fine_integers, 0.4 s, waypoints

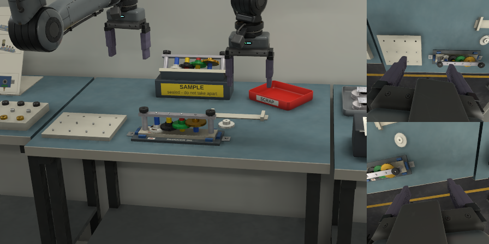R 325 -214 180, 4 0 -100, 0 -100 0, 87. L 431 131 214, 0 0 -100, -17 -99 0, 94. Base. Camera -1122 -388 693, 89 22 -39, 22 -98 -4
32527,-21449,17982,-31398,17,-572,8690,43115,13147,21419,-31297,2651,-9,9400,0,0,0

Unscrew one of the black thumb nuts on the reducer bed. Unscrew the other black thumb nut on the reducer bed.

34883,-14548,14265,-31158,12,-4161,3749,37188,8828,16212,-27760,14639,-14,5400,-16,8,0
